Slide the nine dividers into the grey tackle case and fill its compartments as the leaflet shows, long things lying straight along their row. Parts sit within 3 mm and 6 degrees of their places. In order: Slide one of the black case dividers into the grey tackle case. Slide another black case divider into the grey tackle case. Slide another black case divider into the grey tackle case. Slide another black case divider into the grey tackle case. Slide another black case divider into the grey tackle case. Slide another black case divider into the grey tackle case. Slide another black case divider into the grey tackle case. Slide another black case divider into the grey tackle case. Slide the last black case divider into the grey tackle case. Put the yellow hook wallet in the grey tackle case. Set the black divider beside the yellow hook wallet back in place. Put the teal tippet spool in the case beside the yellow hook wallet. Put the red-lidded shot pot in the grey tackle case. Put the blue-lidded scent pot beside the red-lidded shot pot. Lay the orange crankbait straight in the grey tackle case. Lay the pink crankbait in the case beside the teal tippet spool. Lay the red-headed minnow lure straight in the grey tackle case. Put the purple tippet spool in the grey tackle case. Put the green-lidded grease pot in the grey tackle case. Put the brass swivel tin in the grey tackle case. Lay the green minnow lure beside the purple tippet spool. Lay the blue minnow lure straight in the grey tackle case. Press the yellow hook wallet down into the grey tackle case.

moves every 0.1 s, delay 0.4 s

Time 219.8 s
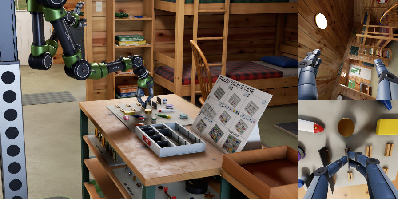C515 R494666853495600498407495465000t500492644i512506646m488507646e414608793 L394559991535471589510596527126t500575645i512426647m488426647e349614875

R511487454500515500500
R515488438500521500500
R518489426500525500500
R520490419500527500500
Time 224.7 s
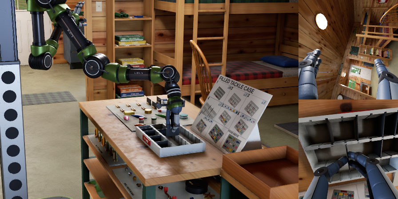C515 R526659722496599509467490594000t500492644i512506646m488507646e440597758 L394558991535471589510596527126t500575645i512426647m488426647e349614875

R499505501
R499506500
R499506500
R499505500
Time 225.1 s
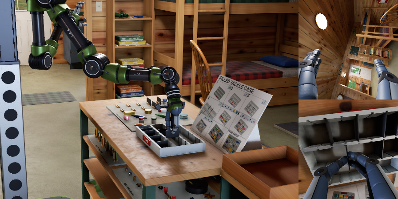C515 R526661722496599510468489594000t500492644i512506646m488507646e440597758 L394558991535471589510596527126t500575645i512426647m488426647e349614875

R499505500
R499505500
R499506500
R499506500
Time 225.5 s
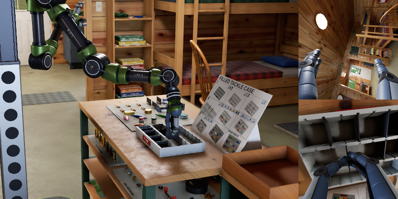C515 R526663722496599510468489594000t500492644i512506646m488507646e441597758 L394558991535471589510596527126t500575645i512426647m488426647e349614875

R499506500
R499506500
R498506500
R499506500
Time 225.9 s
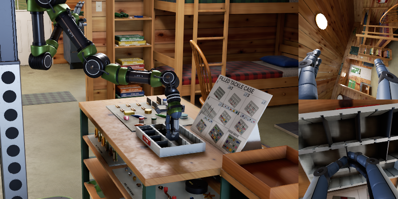C515 R526665722496599510468489594000t500492644i512506646m488507646e441596757 L394558991535471589510596527126t500575645i512426647m488426647e349614875

R499505500
hold
hold
hold
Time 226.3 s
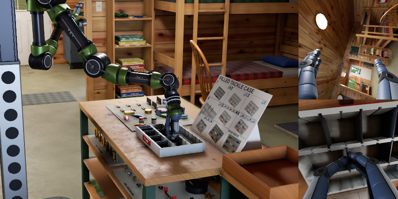C515 R526667722496599510468489594000t500492644i512506646m488507646e441596757 L394558991535471589510596527126t500575645i512426647m488426647e349614875

R499500500t500514493i500485493m500488494
Rt500506498i500494498m500495498
Rt500499500i500501500m500501500
R498498500t500498500i500502500m500502500
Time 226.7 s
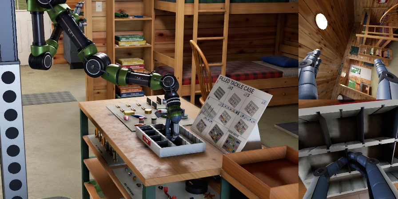C515 R526669722496599510468489594000t500492644i512506646m488507646e442596757 L394558991535471589510596527126t500575645i512426647m488426647e349614875

R498495500t500497500i500503500m500503500
R498489500t500496500i500504500m500504500
R499481500t500489500i500512500m500511500
R499476503500499500500t500491501i500512500
R497477513500496500500t500493501m500508500
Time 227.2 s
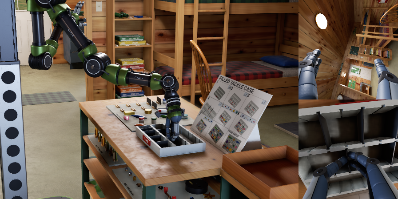C515 R526669722496599510468489594001t500490644i512507647m488508646e442596757 L394558991535471589510596527126t500575645i512426647m488426647e349614875

R495483526500492500500
R492488545500487500500
R489490561499483500500t500499500m500501500
R487491573499479500500
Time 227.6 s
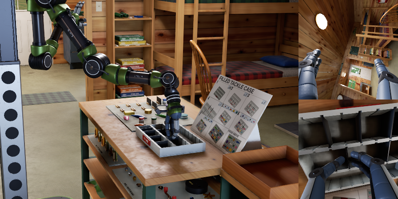C515 R526664722496599510468489594018t500481645i512517647m488517646e441597758 L394558991535471589510596527126t500575645i512426647m488426647e349614875

R485491579499477500500
R485492582500476499500
R485493583500475499500
R485494583501475499500
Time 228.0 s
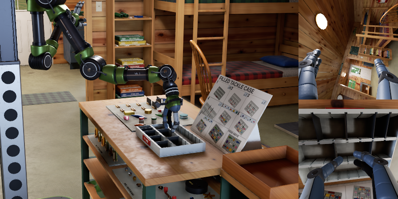C515 R525660731495599509459490591025t500479645i512521647m488520646e435601763 L394558991535471589510596527126t500575645i512426647m488426647e349614875

R485494583500476500500
R486495583500476500500
R486496583500476500500
R486498583501475499500
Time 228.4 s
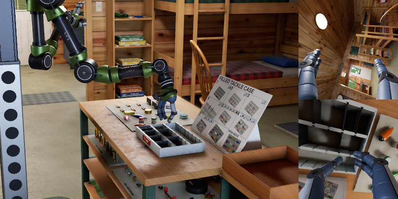C515 R520657759494600506435492576026t500478645i512521647m488521646e426606772 L394558991535471589510596527126t500575645i512426647m488426647e349614875

R485499583501475499500
R485500582501476499500
R485500582501476499500
R485501583501476500500
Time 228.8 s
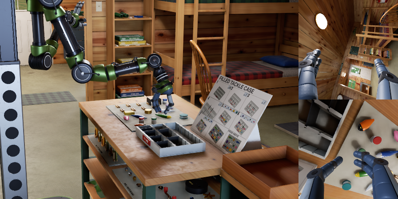C515 R516656786493600503417492555026t500478645i512521647m488521646e421608779 L394558991535471589510596527126t500575645i512426647m488426647e349614875

R485502583501476500500
R485504583501475499500
R485504582501476499500
R485505582501475499500
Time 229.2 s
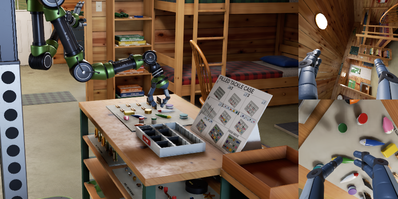C515 R512656813493600501405493531026t500478645i512521647m488521646e419608785 L394558991535471589510596527126t500575645i512426647m488426647e349614875

R486505582501476499500
R486506580501476499500
R487507576501478499500
R488507564501481499500
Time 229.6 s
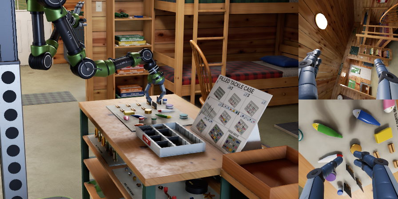C515 R507657840493600499400493504026t500478645i512521647m488521646e421606794 L394559991535471589510596527126t500575645i512426647m488426647e349614875

R491507549501485499500
R494505529
hold
R498500503
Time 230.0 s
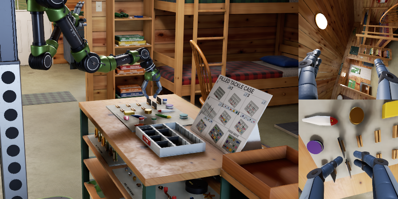C515 R503659866494600498403494477026t500478645i512521647m488521646e425600805 L394559991535471589510596527126t500575645i512426647m488426647e349614875

hold
hold
hold
hold
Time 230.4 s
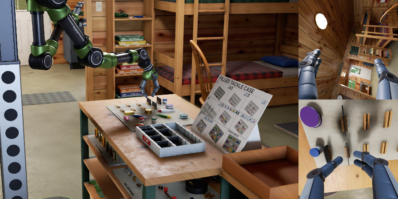C515 R501661879495600497407495465026t500478645i512521647m488521646e427596812 L394559992535471589510596527126t500575645i512426647m488426647e349614875

hold
R500499498
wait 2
R500500498
hold
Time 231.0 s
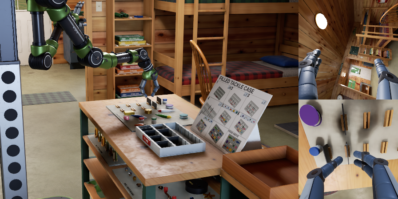C515 R501661879496600498407495464026t500478645i512521647m488521646e427596812 L394559992535471589510596527126t500575645i512426647m488426647e349614875

hold
hold
R499505498t500504500i500496500m500497500
R500511498501499501500i500495500m500496500
R500515498t500505500i500495500
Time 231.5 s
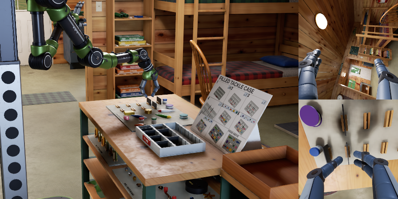C515 R501661879496600498407495465026t500478645i512521647m488521646e427596812 L394559991535471589510596527126t500575645i512426647m488426647e349614875

R500515498t500505500i500495500m500496500
R500511498t500505500i500495500m500496500
R499507498t500505500i500495500m500496500
Rt500505500i500495500m500496500
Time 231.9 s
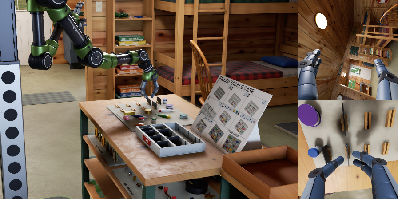C515 R501664879495600498407495464020t500481645i512518647m488518646e427596812 L394559992535471589510596527126t500575645i512426647m488426647e349614875

R499501499t500505500i500495500m500496500
Rt500505500i500495500m500496500
Rt500505500i500494500m500496500
R500497499t500499500i500499499m500496500
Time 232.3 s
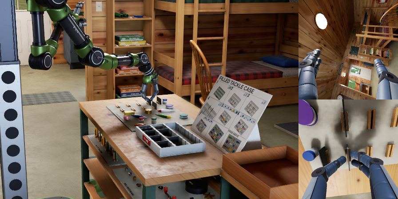C515 R501667879495600499407494464009t500487645i512512647m488514646e428596812 L394559992535471589510596527126t500575645i512426647m488426647e349614875

R499493498t500499500m500496500
R499488498t500502499i500497499m500500499
R499484498t500511496i500492498m500496498
R500478499t500519491i500486494m500490495
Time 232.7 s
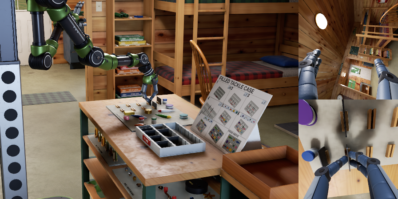C515 R501667879495600498407495464000t500491646i512508648m488510646e428596812 L394559991535471589510596527126t500575645i512426647m488426647e349614875

R500475497500501500500t500522488i500482492m500485493
R502477487500503500500m500484493
R504482472500507500500t500519489i500482491
R508488452500513500500
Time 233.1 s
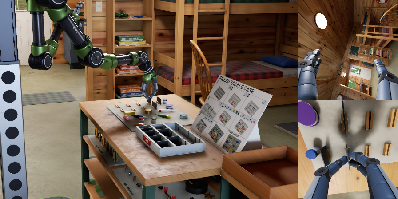C515 R501664878495600499407495464000t500492645i512507647m488509646e427596812 L394559992535471589510596527126t500575645i512426647m488426647e349614875

R511490435500518500500
R513491422500521500500
R514491415500523500500
R514492412499523500500
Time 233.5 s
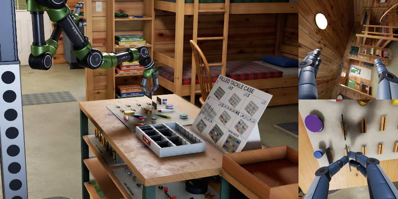C515 R502657874495600499405495468000t500494645i512507647m488508646e426598810 L394559992535471589510596527126t500575645i512426647m488426647e349614875

R514493411499524500500
R514494411499524500500
R514494411499524500500
R515495412499524500500
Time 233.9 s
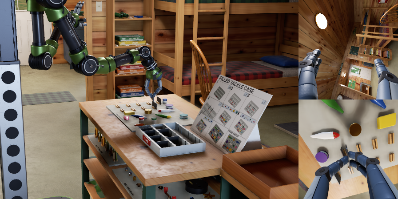C515 R506654850495600501401495490000t500494645i512507647m488508646e422604799 L394559991535471589510596527126t500575645i512426647m488426647e349614875

R515496412499524500500
R515497412499524500500
R514498411499524500500
R514499411500524500500
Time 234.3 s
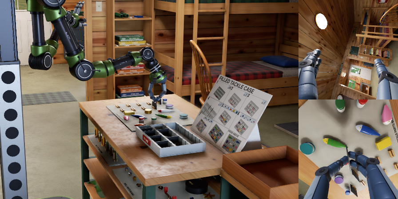C515 R511653825495600502401495514000t500494645i512507647m488508646e419607788 L394559991535471589510596527126t500575645i512426647m488426647e349614875

R514500412500524500500
R515501412499523500500
R514503412499523500500
R514503412499523500500
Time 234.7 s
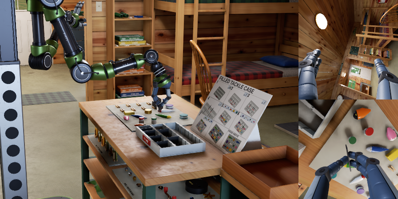C515 R516652793495600503410495543000t500494645i512507647m488508646e419608781 L394558991535471589510596527126t500575645i512426647m488426647e349614875

R514504412499524500500
R514505412499524500500
R514505412499524500500
R514506415499523500500
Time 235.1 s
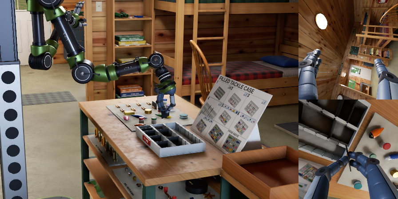C515 R521652765496600504424494564000t500494645i512507647m488508646e423607774 L394558991535471589510596527126t500575645i512426647m488426647e349614875

R513506419499522500500t500518490m500484492
R511507432499519500500
R508506447499515499500
R504504468
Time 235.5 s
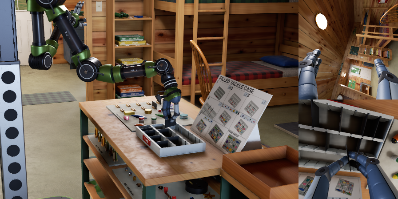C515 R526654737497600505444494582000t500494645i512507647m488508646e432603766 L394558991535471589510596527126t500575645i512426647m488426647e349614875

hold
hold
hold
R499499500
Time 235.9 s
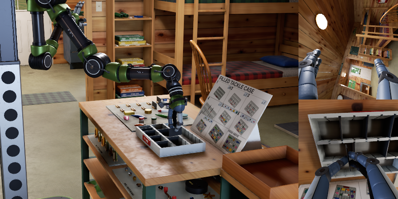C515 R530657715498600506462494592000t500493645i512507647m488508646e441596756 L394558991535471589510596527126t500575645i512426647m488426647e349614875

hold
hold
hold
hold
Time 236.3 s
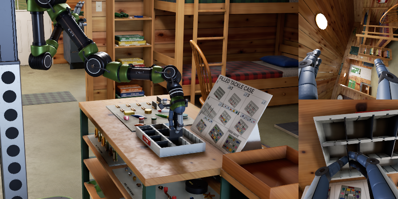C515 R530657713498600505464495593000t500493645i512507647m488508646e443594754 L394558991535471589510596527126t500575645i512426647m488426647e349614875

hold
hold
hold
R499498502
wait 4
R498500501502502501500
R498502501504505502500
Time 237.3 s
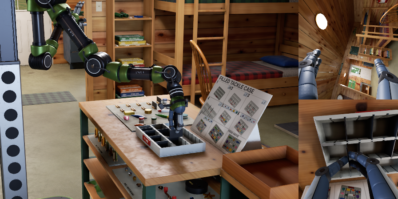C515 R530657713498600505464495593000t500493645i512507647m488508646e443594755 L394558991535471589510596527126t500575645i512426647m488426647e349614875

R499504501505507502500
R499505501
R499505500
R499504500
R499503500
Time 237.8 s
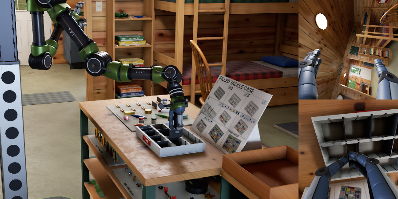C515 R530658713497600507466492594000t500493645i512507647m488508646e443594754 L394558991535471589510596527126t500575645i512426647m488426647e349614875

R499503500
R499503500
R498504500
R499506501
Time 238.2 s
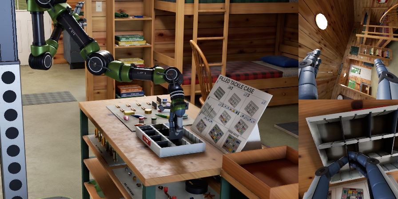C515 R530660713497599510470490595000t500493645i512507647m488508646e445592753 L394558991535471589510596527126t500575645i512426647m488426647e349614875

R499507501
R499507501
R499506501
R498506501
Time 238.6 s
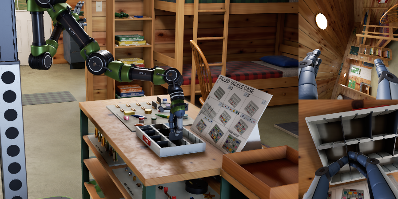C515 R530661713497599510470490595000t500493645i512507647m488508646e445592753 L394558991535471589510596527126t500575645i512426647m488426647e349614875

R498506501
R499506501
R499506501
R499506501
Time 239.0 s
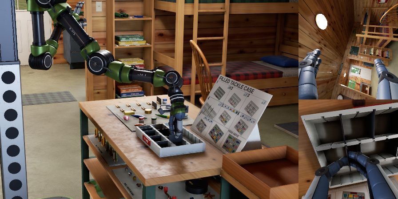C515 R530663713497599510470490595000t500493645i512507647m488508646e446592753 L395558991535471589510596527126t500575645i512426647m488426647e349614875

R498506501
R498507501
R498507501
R499506501
